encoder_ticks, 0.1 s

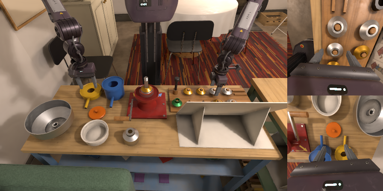R joints 106 60 -124 100 -68 4 -54, 462 -334 168, 0 0 -100, 6 -100 0, 60. L joints 82 68 -122 103 -53 -11 29, 377 358 36, 0 1 -100, 100 -5 0, 76. Torso joints 733. Base. Camera 1072 -38 691, -71 -2 -70, 1 100 -4
3252,2730,635,3191,1269,2096,1429,60,2986,2823,663,3215,1449,1924,2376,76,733,0,0,2048

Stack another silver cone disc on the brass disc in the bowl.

3252,2731,635,3192,1269,2096,1430,60,2966,2810,661,3197,1472,1922,2371,76,734,0,0,2048
